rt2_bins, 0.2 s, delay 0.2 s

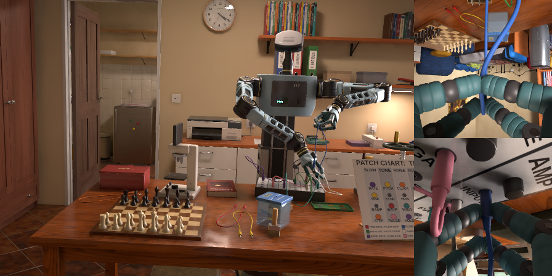R 452 92 847, 46 46 -76, -71 70 -1, 4, tips 18 -7 129, 19 13 131, -19 5 130, -19 -5 130. L 468 74 1097, 61 -61 -50, 71 71 0, 0, tips 19 4 109, 19 -7 110, -19 -6 129, -19 7 129. Base. Camera 2339 -552 1319, -99 5 -15, 4 100 3

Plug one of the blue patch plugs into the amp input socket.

0 128 128 127 128 128 128 162 128 105 133 128 157 137 128 158 136 128 98 136 128 128 128 128 128 128 255 128 128 128 128 128 128 128 128 128 128 128 128 128 128 128
